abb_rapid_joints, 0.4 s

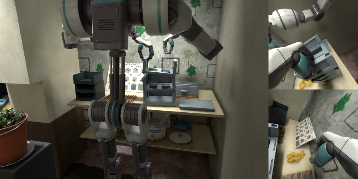R joints 64 32 -38 83 72 -82 -25, 782 -164 1132, 1 0 -100, 54 84 0, 12, tips 22 42 152, 30 73 154, 6 75 154. L joints 75 42 -72 117 84 -63 -12, 532 -17 1102, 2 -1 -100, -15 99 -1, 17, tips 22 -40 151, 30 -76 153, 6 -77 153. Torso joints 571. Base. Camera -859 -310 1253, 93 26 -27, 26 -96 -3
T_ROB_R: MoveAbsJ [64.1,32.5,-38.4,82.7,72.1,-81.6,-25.1], vmax, fine, tool0;
T_ROB_R: g_MoveTo 11.8;
T_ROB_R: Set_thumb [21.7,41.9,152.3];
T_ROB_R: Set_index [29.9,73.2,154.1];
T_ROB_R: Set_middle [6.1,75.0,154.1];
T_ROB_L: MoveAbsJ [75.1,41.9,-72.3,116.7,83.7,-62.7,-11.6], vmax, fine, tool0;
T_ROB_L: g_MoveTo 16.6;
T_ROB_L: Set_thumb [21.8,-39.7,151.0];
T_ROB_L: Set_index [29.7,-76.2,153.2];
T_ROB_L: Set_middle [5.7,-77.1,152.8];
Set_torso [570.9];
Set_base [0.0,0.0,0.0];

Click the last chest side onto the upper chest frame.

T_ROB_R: MoveAbsJ [56.7,34.4,-39.0,82.1,55.5,-69.8,-3.8], vmax, fine, tool0;
T_ROB_R: g_MoveTo 14.3;
T_ROB_R: Set_thumb [20.9,40.2,153.6];
T_ROB_R: Set_index [29.5,75.1,154.5];
T_ROB_R: Set_middle [5.9,75.0,154.7];
T_ROB_L: MoveAbsJ [76.9,48.4,-69.8,124.2,73.3,-65.5,15.3], vmax, fine, tool0;
T_ROB_L: g_MoveTo 12.5;
T_ROB_L: Set_thumb [21.8,-41.3,151.2];
T_ROB_L: Set_index [29.8,-73.2,152.2];
T_ROB_L: Set_middle [5.7,-73.8,151.1];
